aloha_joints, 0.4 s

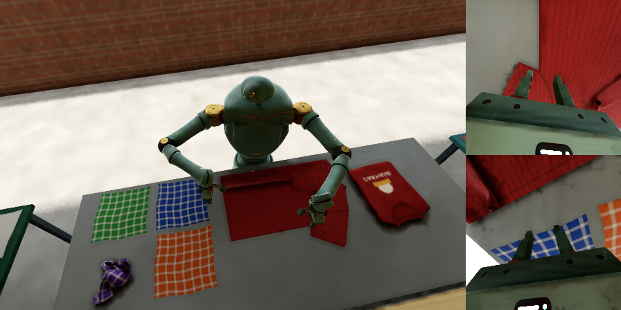R joints 95 55 -85 109 -131 110 -72, 500 -266 859, 0 -1 -100, 100 0 0, 42. L joints 96 35 -82 72 120 -112 -17, 623 248 860, -1 0 -100, -100 1 1, 42. Torso joints 219. Base. Camera 1075 -88 1955, -62 -4 -78, -1 100 -4
[1.680, 0.605, -1.435, 1.250, 2.092, -1.959, -0.301, 0.38, 1.665, 0.958, -1.481, 1.899, -2.281, 1.918, -1.249, 0.38, 0.219, 0.000, 0.000, 0.000]

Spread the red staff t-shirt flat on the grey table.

[1.679, 0.613, -1.434, 1.266, 2.084, -1.953, -0.296, 0.38, 1.666, 0.959, -1.481, 1.903, -2.281, 1.919, -1.247, 0.38, 0.219, 0.024, 0.008, -0.074]
